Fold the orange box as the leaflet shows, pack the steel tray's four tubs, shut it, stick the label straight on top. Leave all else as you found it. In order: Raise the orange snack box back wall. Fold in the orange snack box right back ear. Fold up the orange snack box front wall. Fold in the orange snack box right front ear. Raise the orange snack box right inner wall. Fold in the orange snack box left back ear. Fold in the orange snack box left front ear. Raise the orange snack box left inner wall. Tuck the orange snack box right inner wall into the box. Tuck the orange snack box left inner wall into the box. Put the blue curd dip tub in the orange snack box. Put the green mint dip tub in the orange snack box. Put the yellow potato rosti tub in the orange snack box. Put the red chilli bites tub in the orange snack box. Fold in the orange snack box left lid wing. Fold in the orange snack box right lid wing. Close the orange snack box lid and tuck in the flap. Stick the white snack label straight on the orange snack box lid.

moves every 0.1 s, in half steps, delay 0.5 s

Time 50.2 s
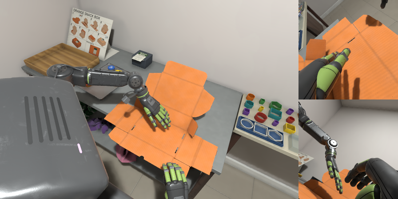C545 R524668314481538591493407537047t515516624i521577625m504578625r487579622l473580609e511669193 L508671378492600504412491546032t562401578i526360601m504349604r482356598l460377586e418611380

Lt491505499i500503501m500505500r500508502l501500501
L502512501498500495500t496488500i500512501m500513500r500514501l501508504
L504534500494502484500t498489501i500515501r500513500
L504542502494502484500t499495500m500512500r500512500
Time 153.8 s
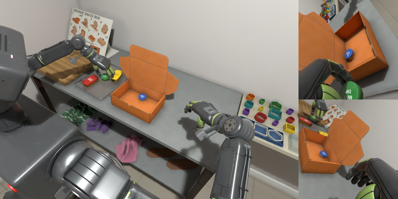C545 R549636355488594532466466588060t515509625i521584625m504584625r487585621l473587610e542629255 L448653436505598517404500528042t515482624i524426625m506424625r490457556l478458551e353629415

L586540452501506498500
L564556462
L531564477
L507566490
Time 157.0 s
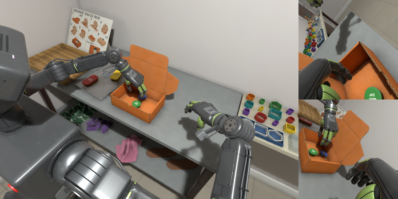C545 R550636355488594532466466588060t515509625i521584625m504584625r487585621l473587610e542629255 L489656414509598515413500549060t515490624i524416626m506415625r490460566l479461560e394630415

L392492562503496499500
L409496568504494500500t500503500
L440508578505492498500
L472518588508492497500
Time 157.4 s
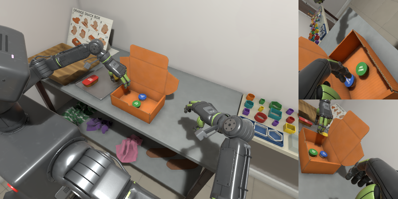C545 R549636355488594532466466588060t515509625i521584625m504584625r487585621l473587610e542629255 L464653427509598518411500546068t515494624i524411626m507411625r490460566l479461560e373629418

L507528598510490498500
L532532606511488496500
L546536610511486496500
L549536604511488496500e589490513
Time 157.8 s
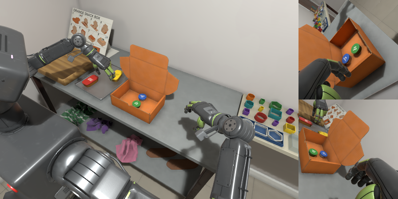C545 R549636355488594532466466588060t515509625i521584625m504584625r487585621l473587610e542629255 L445652440510597521410500543074t515498624i524408626m507408625r490460566l479461560e355628415

L530522565508492497500
L508504521
hold
hold
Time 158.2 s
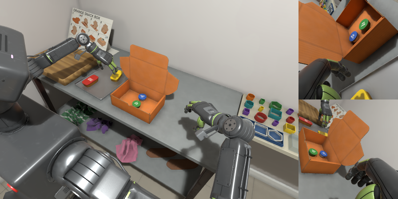C545 R549636355488594532466466588060t515509625i521584625m504584625r487585621l473587610e542629255 L446659464511596528407500536075t515499624i524408626m507408625r490460566l479461560e361630416

L502524501502502501500
L505550503
L504558502
L500546500
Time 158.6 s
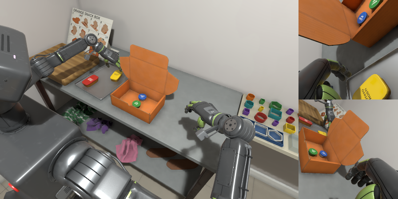C545 R550636355488594532467466588060t515509625i521584625m504584625r487585621l473587610e542629255 L452663476510594532405500531075t515499624i524408626m507408625r490460566l479461560e373628418

L498542499
L496536498
L496522498
hold
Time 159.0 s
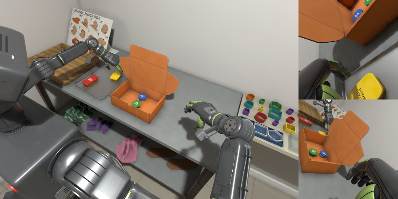C545 R549636355488594532466466588060t515509625i521584625m504584625r487585621l473587610e542629255 L452668476510594532405500532075t515499624i524408626m507408625r490460566l479461560e374631417

hold
Lt500494500i500505500m500506500
Lt500488500i500511500m500512500
Lt500488500i500511500m500512500
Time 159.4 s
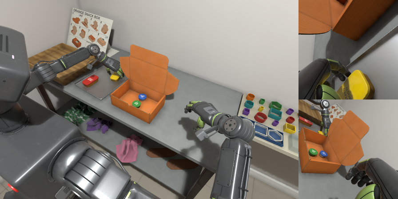C545 R549636355488594532466466588060t515509625i521584625m504584625r487585621l473587610e542629255 L452679476510594532405500532075t515499624i524408626m507408625r490460566l479461560e375635416

Lt500489500i500511500m500512500
Lt500492500i500505500m500500499
Lt500502500i499501500m500501500
Lt500494499i499503499m500504499r500500499l500499499
Lt501486498i499507499m499509498r500500497l500500498
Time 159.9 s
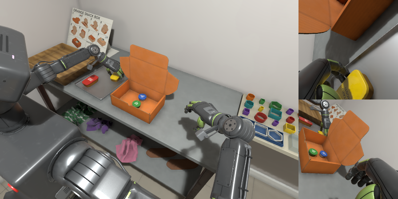C545 R549636355488594532466466588060t515509625i521584625m504584625r487585621l473587610e542629255 L452679476510594533405500532065t515493625i524413626m507414625r490460566l479461560e375635416

Lt502479497i499510499m499510498l501500497
Lr500500497l501500497
Lt501479497i499511499m500512498r500500497
Lr500500497l501500498
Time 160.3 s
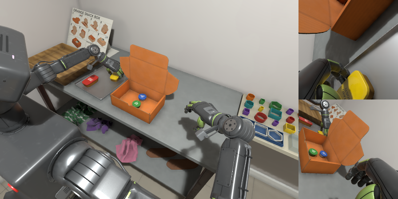C545 R549636355488594532466466588060t515509625i521584625m504584625r487585621l473587610e542629255 L452679476510594532405500532053t515488625i524421626m507420625r490460566l479461559e375635416

Lr500500497l500500498
L498492499
L497458496m500511497r500499497l500500498
L494424493
L483414475501502498500
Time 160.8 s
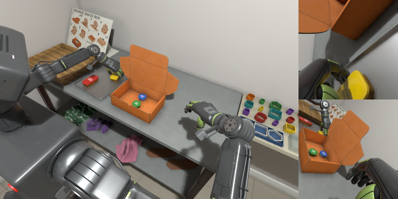C545 R549636355488594532466466588060t515509625i521584625m504584625r487585621l473587610e542629255 L452679476510594532405500532049t515486624i523422626m506422625r490460562l479461556e375635416

L470428451498506499500r500499498l500499499
L452444423498508499500e416490492
L444458401500508500500
L447466396500510500500t500478496r499499499l500499499
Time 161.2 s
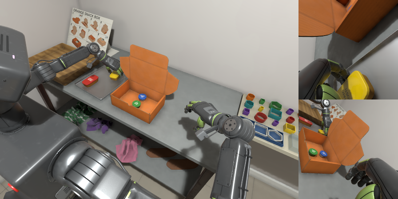C545 R550636355488594532466466588060t515509625i521584625m504584625r487585621l473587610e542629255 L452674476511594533405500532049t515486624i523423626m506422626r490460559l479461553e375634416

L461468398498510499500
L496474410497508501500
L536482422497508501500
L576490436498508499500
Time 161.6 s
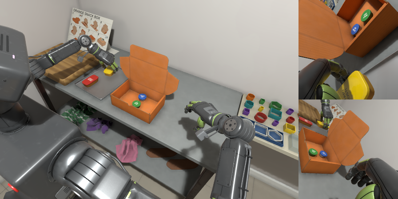C545 R550636355488594532466466588060t515509625i521584625m504584625r487585621l473587610e542629255 L445660463512594532407500536049t515486625i524423626m507422625r490459557l478460552e362630416

L601494444498506499500e578500523
L615496448498506499500
L616496450500506500500
L616496450500506500500
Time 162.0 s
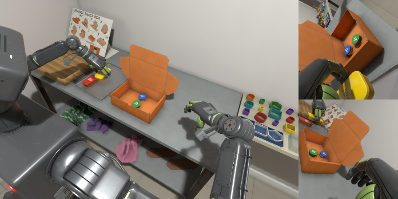C545 R549636355488594532466466588060t515509625i521584625m504584625r487585621l473587610e542629255 L441654443514594532409500542049t515486624i524423626m507422625r490458556l478459551e348630412

L613498451
L611506450501504498500
L604518451
L593534453501502498500
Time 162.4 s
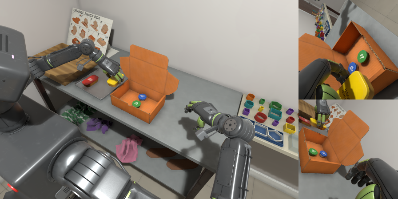C545 R550636355488594532466466588060t515509625i521584625m504584625r487585621l473587610e542629255 L463653431516594530411500546049t514486624i524423626m507422625r490458556l478459551e363630416

L577548459
L556558469e548522478
L539560483e531522481
L521560492
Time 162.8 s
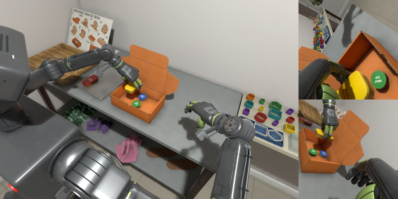C545 R550636355488594532466466588060t515509625i521584625m504584625r487585621l473587610e542629255 L485654422516594529413500549049t514486624i524423626m507422625r490458556l478459551e386630417

L511554496
L503550499
L498542499t501484498i500507499m499508498r500499500l500499500
L496526498t500495500i500503500m500503500l500499500
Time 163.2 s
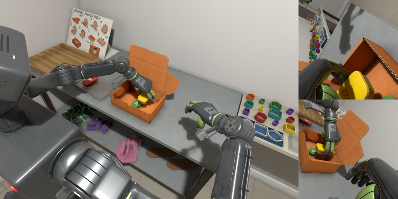C545 R550636355488594532467466588060t515509625i521584625m504584625r487585621l473587610e542629255 L504665412516594529413500549049t514486624i524423626m507422625r490458556l478459551e402633412

Lt500501500i500499500m500499500r500501500l500501500
Lt500503500i500497500m500497500r500501500l500501500
Lt500504500i500495500m500495500
Lt500507500i500491500m500491500r500500503l501501504
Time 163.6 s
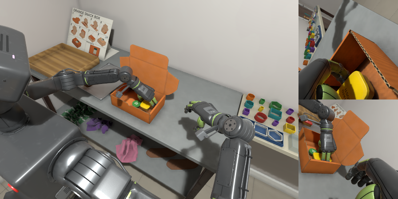C545 R549636355488594532466466588060t515509625i521584625m504584625r487585621l473587610e542629255 L507677411516594529413500549049t514486624i524423626m507422625r490458556l478459551e404639409

Lt501505500i500494500r500501503l501501503
Lt501502500m500493499r500501507l501501506
L498496499m500496499
Ll501500504
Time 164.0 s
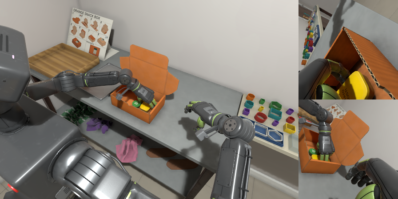C545 R549636355488594532466466588060t515509625i521584625m504584625r487585621l473587610e542629255 L506679411517594530413500549054t514489625i524420626m506420626r490458556l478459551e404641408

Lr500500502
Lm500500499r500500502
Lr500500502l500500501
L498494499m500501500
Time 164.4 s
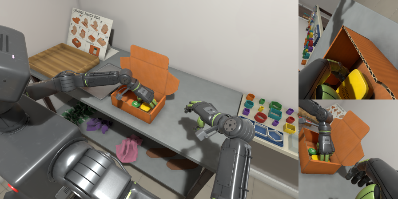C545 R549636355488594532466466588060t515509625i521584625m504584625r487585621l473587610e542629255 L506679411517594530413500549066t515494625i524414626m506412625r490460561l478461556e404641408

L498470499
L496444498t500499500
L491430500m500501501
L482426505
L472422507
L459424512t500501500i500499500
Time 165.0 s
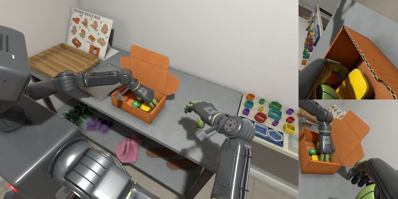C545 R549636355488594532466466588060t515509625i521584625m504584625r487585621l473587610e542629255 L506679412517594529413500549066t515494625i524414626m507412625r490460566l478461559e404641408

L428446526500504500500m500499500e444476525
L394474543500506500500t500502500i500498500m500498500e409492526
L374488552500508500500
L374492554500510500500t500503500i500498500m500498500
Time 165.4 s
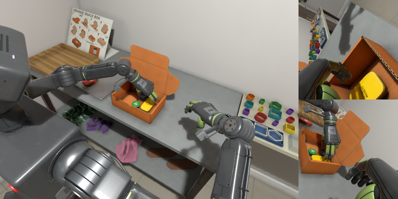C545 R550636355488594532466466588060t515509625i521584625m504584625r487585621l473587610e542629255 L504664412517594530413500549065t515493625i524414626m506413626r490460566l478461559e403635411

L374492554499510502500t500502500
L374492552499508502500t500503500i500497500m500498500
L377492551499508502500
L376494553499510502500t500502500i500497500m500497500
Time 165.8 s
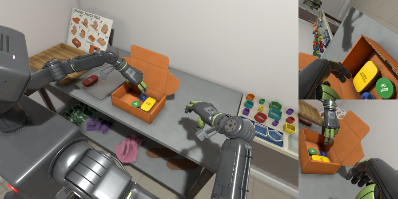C545 R550636355488594532466466588060t515509625i521584625m504584625r487585621l473587610e542629255 L487654419518594530415500552067t515494625i524412626m507412626r490460566l478461559e391630416

L378500553499510502500
L381508557500512500500e425490481
L385522561500522500500
L387534567499532502500
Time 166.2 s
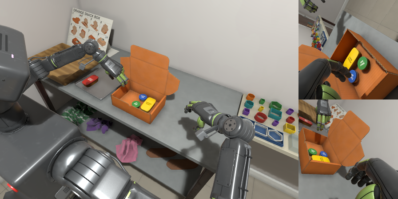C545 R549636355488594532466466588060t515509625i521584625m504584625r487585621l473587610e542629255 L461652431520594529418500557072t515497625i524410626m507410626r490460566l478461559e368631417

L393546569499536502500
L404548563499536502500
L438532537499524502500
L479510512
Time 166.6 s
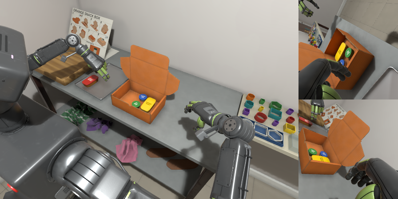C545 R549636355488594532466466588060t515509625i521584625m504584625r487585621l473587610e542629255 L436653443523594527424500565076t515498625i524408626m507407626r490460566l478461559e349630413

hold
hold
hold
L498500499
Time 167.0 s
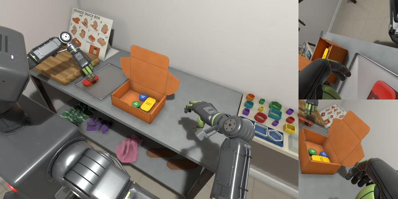C545 R549636355488594532466466588060t515509625i521584625m504584625r487585621l473587610e542629255 L415662456529594519443501582076t515498625i524407626m507407626r490460566l478461559e346630412

hold
L497502501
hold
hold
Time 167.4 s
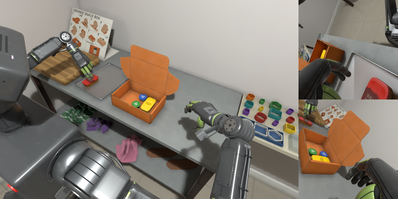C545 R549636355488594532466466588060t515509625i521584625m504584625r487585621l473587610e542629255 L414663457528594519444500583076t515498625i524407626m507407626r490460566l478461559e347630412

hold
L497518505501480498500
L494536513501460498500
L490546513500458500500
L492546512500466500500e473510483
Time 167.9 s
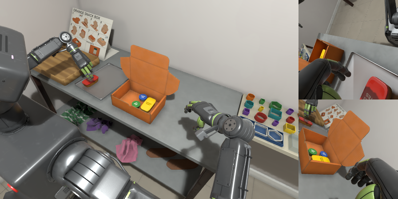C545 R549636355488594532466466588060t515509625i521584625m504584625r487585621l473587610e542629255 L414663457528594519444500583076t515498625i524407626m507407626r490460566l478461559e347630412

L497550507500480500500
L497546501t500495500i500504500m500506500
L499530497t500489500i500510500m500512500
Li500510500m500512500
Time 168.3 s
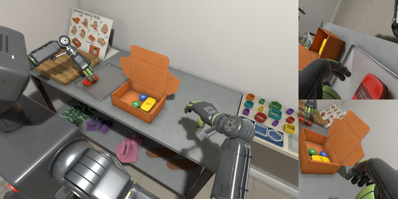C545 R549636355488594532466466588060t515509625i521584625m504584625r487585621l473587610e542629255 L413668459525594523432500574076t515498625i524407626m507407626r490460566l478461559e343632410

Lt500490500i500510500m500512500
L498496499t500496500m500501500
Lt500497499i500501499m500502499
Lt500489498i499503499m500505498r500500497l501500498
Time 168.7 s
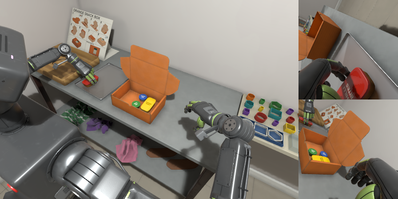C545 R549636355488594532466466588060t515509625i521584625m504584625r487585621l473587610e542629255 L412678461521594526421500562074t515497625i524408626m507408626r490460566l478461559e340635407

Lt501481497i499507499m499510497
Li499508499r500500497l501500497
Lt501480497i499511499m500512498r500500497
Lm500512498l501500498
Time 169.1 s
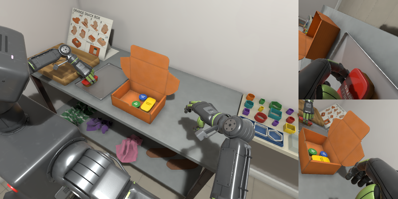C545 R549636355488594532466466588060t515509625i521584625m504584625r487585621l473587610e542629255 L412680461521594526422500562052t515487625i524420626m507420626r490460566l478461559e340636407

Lr500500497l500500498
Ll500500498
Lr500499497l500500498
hold
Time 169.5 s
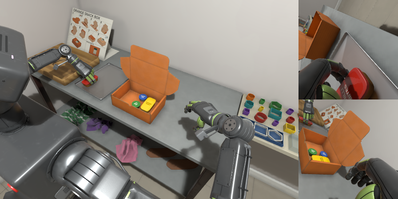C545 R549636355488594532466466588060t515509625i521584625m504584625r487585621l473587610e542629255 L412680461521594526422500562049t515485624i524420625m506421625r490460563l479461557e340636407

L499496497r500499498l500499498
L499494497
hold
Lr500499499l500499499
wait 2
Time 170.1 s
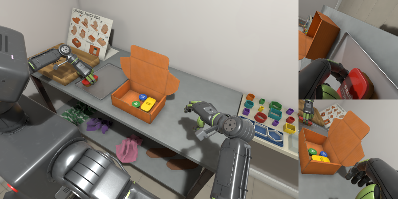C545 R549636355488594532466466588060t515509625i521584625m504584625r487585621l473587610e542629255 L412680461521594526422500562048t515485624i523421625m506422625r490459558l479460553e340636407

L501456498t500479497r499499499l500499499
L505416494
L524406476501496498500
L548422454500494500500
L573436437500492500500
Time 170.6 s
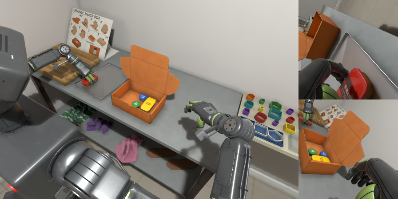C545 R549636355488594532466466588060t515509625i521584625m504584625r487585621l473587610e542629255 L412679460521594526422500562048t515485624i523421625m506422625r490458557l478459552e340636407

L596446428500490500500e526486516
L608460429500490500500
L614472436501490498500
L621484444499492497500
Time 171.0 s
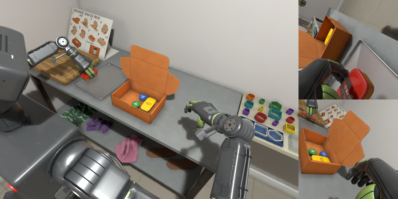C545 R549636355488594532466466588060t515509625i521584625m504584625r487585621l473587610e542629255 L416664457521594527420500561048t515485625i523421625m506422625r490457556l478458551e340632408

L624490452499494497500
L623498454500494500500
L619508454500494500500
L609522451
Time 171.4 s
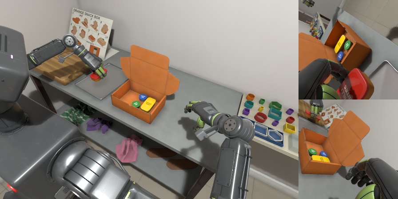C545 R549636355488594532466466588060t515509625i521584625m504584625r487585621l473587610e542629255 L437654443518594529416499555048t515485625i523421625m506422625r490457556l478458551e345629411

L597540453e579512497
L565558469e548522492
L532568488
L507570499
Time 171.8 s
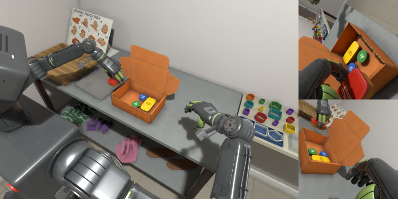C545 R550636355488594532466466588060t515509625i521584625m504584625r487585621l473587610e542629255 L464653432516594529414499551048t515485625i523421625m506422625r490457556l478458551e365631417

L498564504
L496556503
L497548501t501484497i500507499m500508498
L498530499t500495500i500502500m500503500
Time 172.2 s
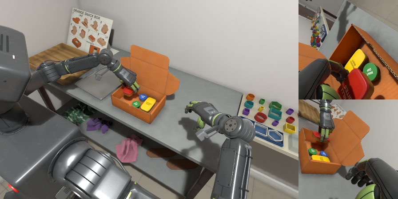C545 R550636355488594532467466588060t515509625i521584625m504584625r487585621l473587610e542629255 L482663424516594529413499550048t515485625i523421625m506422625r490457556l478458551e382633416

Lt500501500i500498500m500499500
L496498498t500503500i500496500m500497500
Lt500504500i500494500m500495500
Lt500507500i500492500m500492500r500502504l501502502
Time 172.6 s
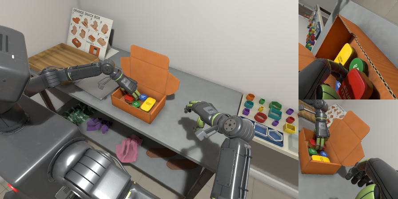C545 R549636355488594532466466588060t515509625i521584625m504584625r487585621l473587610e542629255 L483676425517594529413500550048t515485625i523422625m506422625r490457556l478458551e382640414

Lt500505500m500494500r500501504l501503504
Li500497500m500497500r500502507l500501504
Ll500501503
Lt500499500r500500504
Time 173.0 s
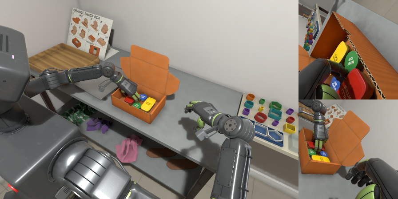C545 R550636355488594532466466588060t515509625i521584625m504584625r487585621l473587610e542629255 L483679424517594530413500550054t515488625i524419625m506419625r490457556l478458551e382642413

Lr500500502l501500502
Lr500500502l501500502
Lr500500502
R496494500t500504500i500497500m500497500r500497500l500497500 L498496499l500500502
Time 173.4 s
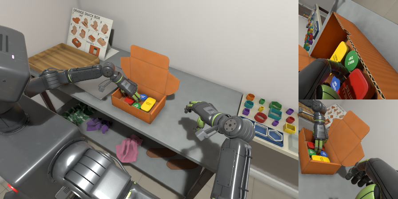C545 R549636355488594532466466588060t515509625i521584625m504584625r487585621l473587610e542629255 L483679424517594529413500550065t515493625i523412625m506413625r490459562l478460555e382642413

R490482513499504506500t500509500i499495500e507466499 L497482501
R485470528498510510500t500503500i500497500r500497500e513440501 L497468501i500501500
R482462534497514512500t501512499i500493500m501496500e514450513 L496460500l501500501
R480462533498514514500t500498500i500501500m501500500e512496530 L496460500
R480458537497516516500t500500499i500499500m500499500r500496500l500496500e515534553 L496454500i500501500
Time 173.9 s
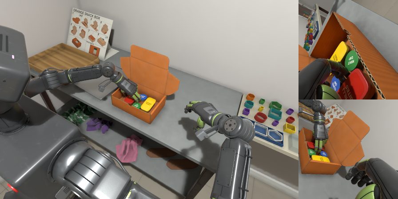C545 R549636355488594532466466588060t515509625i521584625m504584625r487585621l473587610e542629255 L483679424517594529413500550065t515493625i523412625m506413625r490460565l479461558e382642413

R474450552495520520500t499497500i500499500m500498500e519554588 L493434497
R467436566493524523500t500503500i500496500m500496500l500499500e519542606 L489412495498498499500
R464428578494528526500t500502500i500499500m500499500r500496500l500497500e516514611 L478418499488490503500
R462428586494532528500t501513498i500494499m500497499r500496500l500496500e511496613 L467438504474480508500
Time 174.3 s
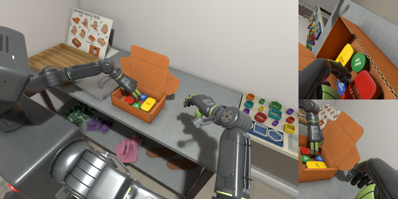C545 R547631360483594531476466591046t515518624i521578625m504580625r487582621l473584610e544620256 L483673425517594530413500550064t515493625i523413625m506413625r490459566l479461559e382640414

R463436593494530526500t500501500i500499500m500499500 L458456509464474510500
R465442598499530522500t501512498i500493499m500495499r500497500l500497500 L455462512458472509500
R462450601500530520500t500498501i500500501m500500501 L452466513457470511500
R455458601500530520500t500509499i500495500m500498500r500498500l500497500 L449466514457470511500
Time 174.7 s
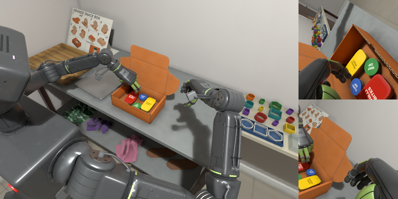C545 R541619372473591530496467594045t515517624i521577625m504577625r487578621l473581610e548628273 L481658424516594528413501549064t515493625i523414625m506413625r490459566l479461559e382634416

R442468596502528505500t499497501i500501500m500501500 L452468517459470512500
R426476592502526486500t500507499i500495499m500497499r500498500l500497500 L452472522459470512500
R412484585502526477500t500497501i500499500m499500500r500498500 L454474527463466503500
R407488580501526474500t500505499i500496500m500498500 L455476530471460495500m500501500
